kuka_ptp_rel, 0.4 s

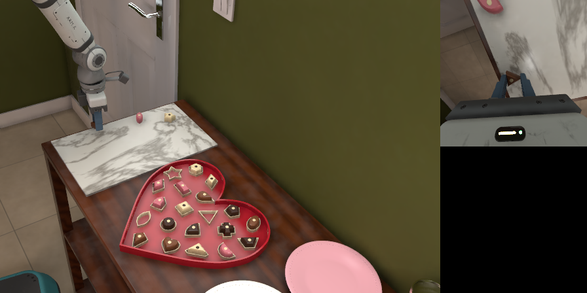R joints -25 33 120 0 26 26, 470 190 828, 1 0 -100, -2 -100 -1, 29. Torso joints 482. Base. Camera 270 -938 1657, 38 68 -63, 90 -43 8

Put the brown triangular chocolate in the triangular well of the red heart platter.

PTP_REL {A1 9.00, A2 -2.23, A3 -0.48, A4 -0.60, A5 2.69, A6 -5.49}
GRIP(27.2)
